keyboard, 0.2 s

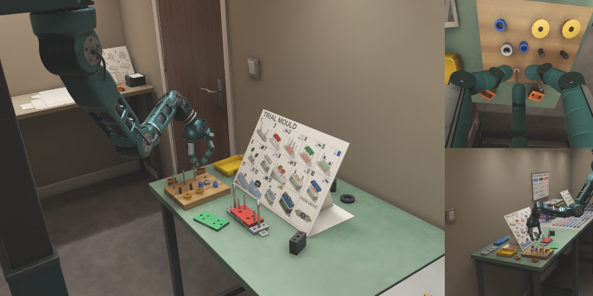R -129 625 1347, 0 100 -1, -99 0 -14, 19, tips 0 -18 152, 15 9 152, -16 9 152. Base. Camera 746, -3 39 92, 100 7 0

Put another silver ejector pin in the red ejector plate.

> a19 f4 w24 q2
